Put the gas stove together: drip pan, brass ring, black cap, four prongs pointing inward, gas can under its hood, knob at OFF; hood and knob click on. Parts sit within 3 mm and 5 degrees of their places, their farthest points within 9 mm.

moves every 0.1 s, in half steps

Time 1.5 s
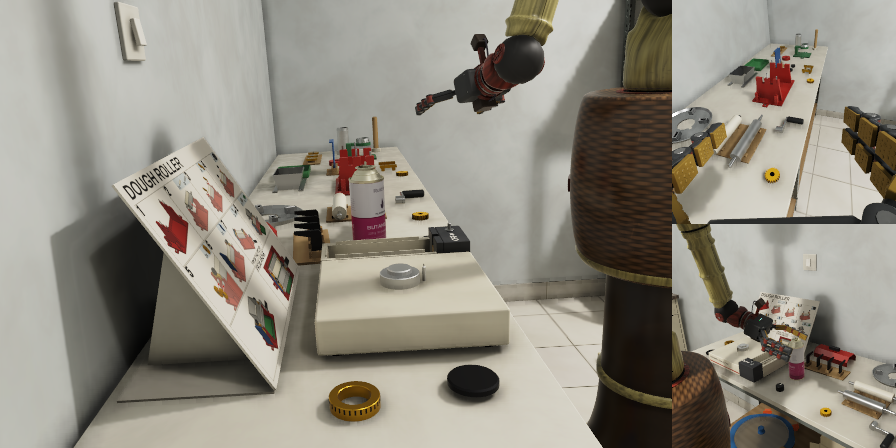C516 R560526565472534590596500529132e622409515

R502496501500500500460
R493492502497500500460
R479486507496500499460
R457484512492498497500
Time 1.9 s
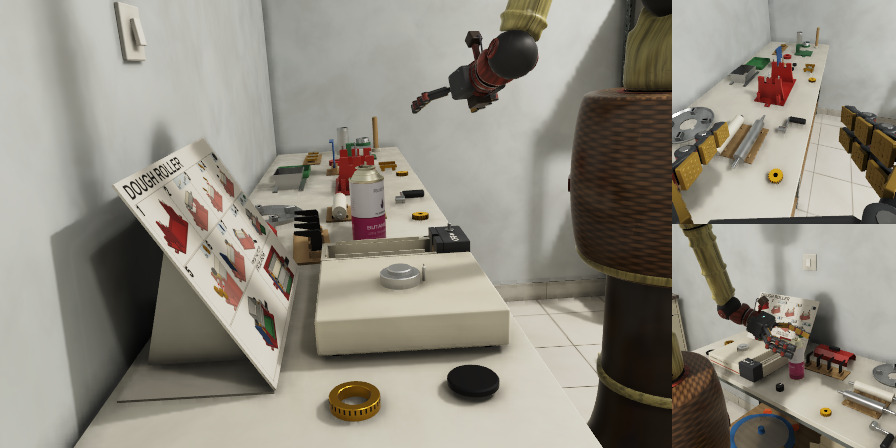C516 R556525566473536589596500530124e622408516

R432486518488498496460
R411492520485498496460
R399496523484498495460
R396498523484498495460
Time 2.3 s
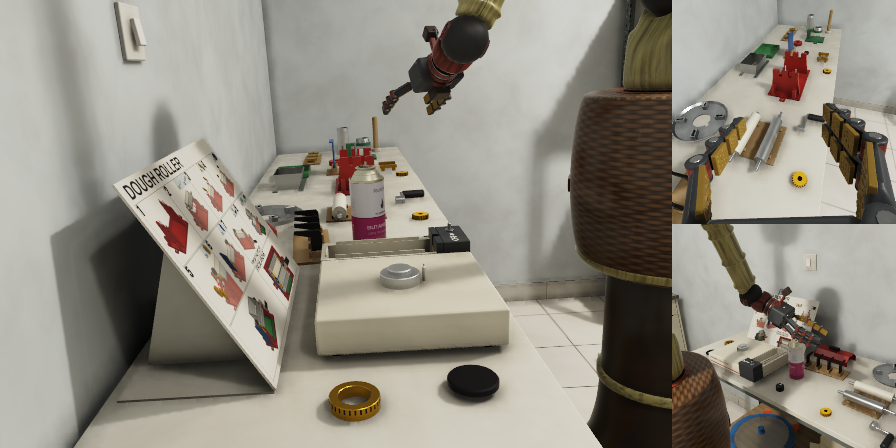C516 R536524571473547584595499531089e616406519

R396498523484498495460
R398498524484496495460
R395496525482496497460
R395496525482496497464
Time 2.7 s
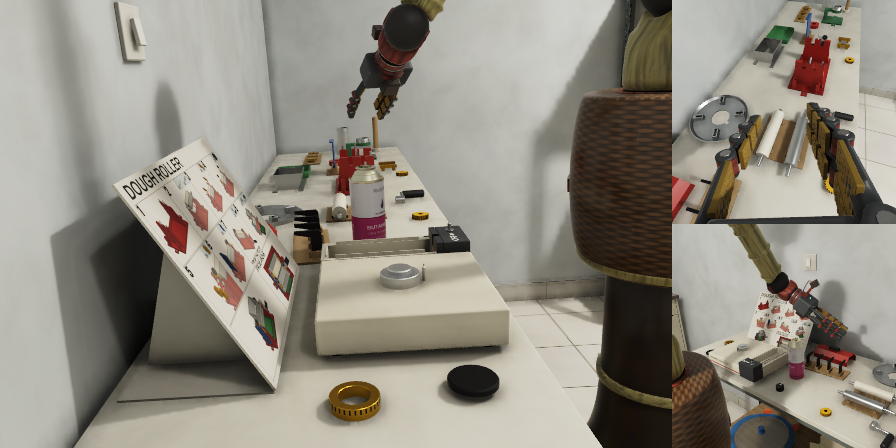C516 R513524577475558578595499532052e604408524

R395498525484496495500
R396500523484496495500e436526521
R396502523482496497500e434532522
R399510523482496497500e429540526
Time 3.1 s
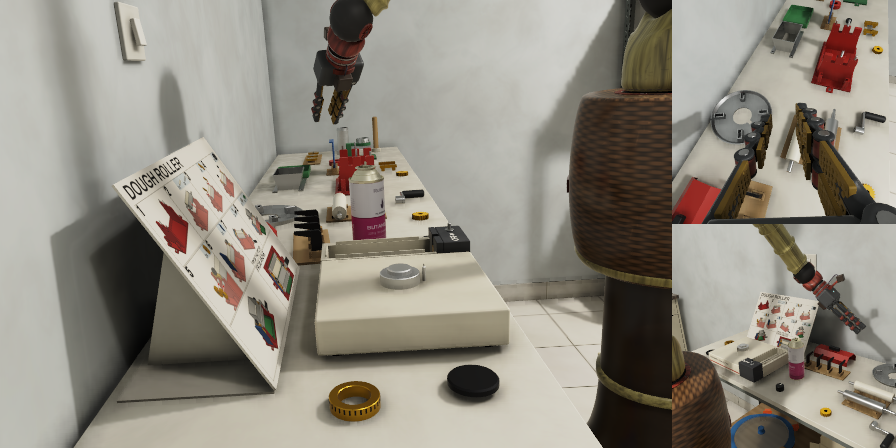C516 R493525582476567571594499533030e591412529

R402524522481496495500
R411550520481496495500
R424570517481496495500
R439586513484496495500
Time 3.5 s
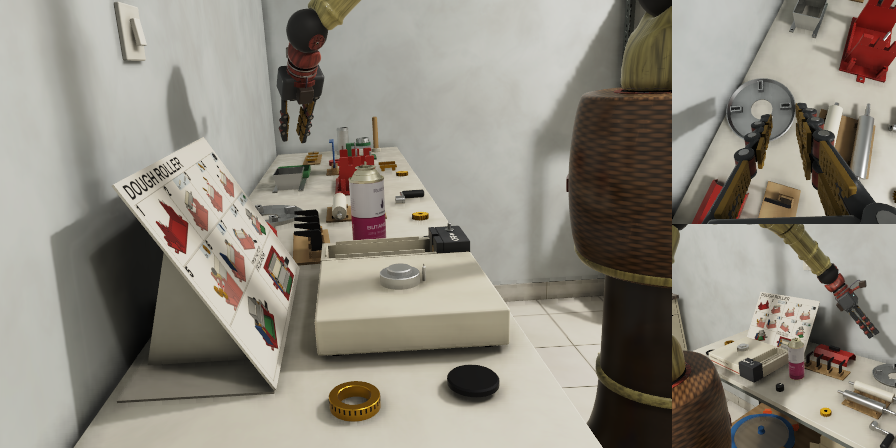C516 R471537587478578559594499535030e575423535

R449592511484496495500
R455598508484496495500
R458598508484496498500
R462594506485498496500
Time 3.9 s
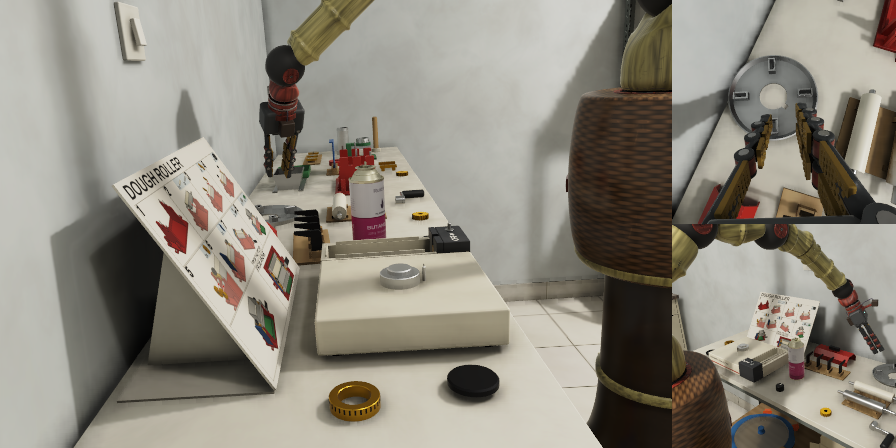C516 R461556589481584551593499537030e563441540

R467582507485498496500
R475564503488498499500
R488546503494498501500
R497524500
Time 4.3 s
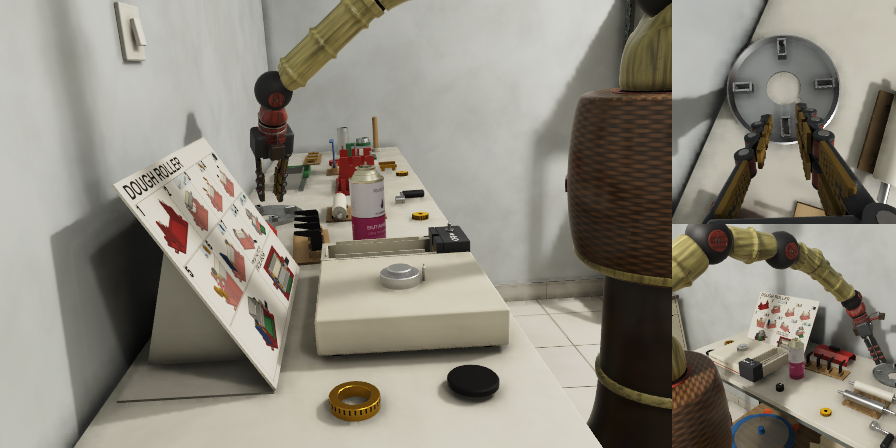C516 R454572591483588544593500538030e557455544

R504508498
hold
hold
hold
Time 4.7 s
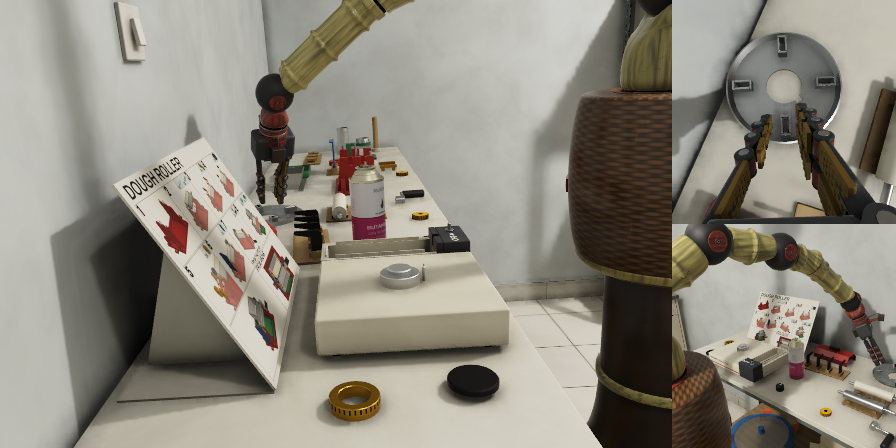C516 R455572590482588544593500538030e556456544

hold
hold
R506492502
hold
